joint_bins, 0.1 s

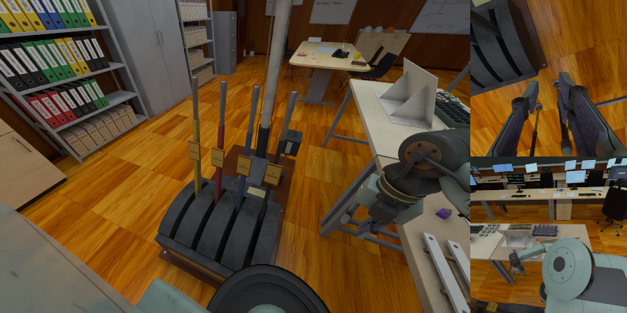R joints 97 106 -69 129 -65 95 50, 524 -163 114, 0 0 -100, -26 -97 0, 28. Torso joints 621. Base. Camera 230 37 515, 65 32 -68, 44 -90 0

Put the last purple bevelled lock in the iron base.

126 128 126 124 127 128 127 60 128 128 128 128
